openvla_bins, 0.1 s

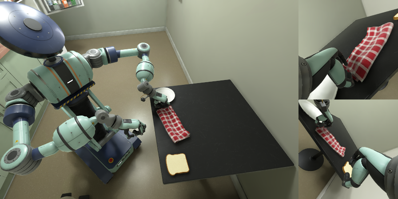R -59 188 741, 29 82 49, 92 -37 9, 18, tips 17 24 107, 17 70 108, 6 44 75, -10 40 66. L 94 57 1014, 15 67 72, -98 2 19, 15, tips 17 -25 106, 17 -68 108, 6 -43 75, -10 -40 66. Camera 826, -5 -66 -75

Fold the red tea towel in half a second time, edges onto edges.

128 128 128 128 128 128 48 128 128 128 128 128 128 128 128 128 128 128 128 129 131 130 128 130 130 41 128 128 128 128 128 128 128 128 128 128 128 128
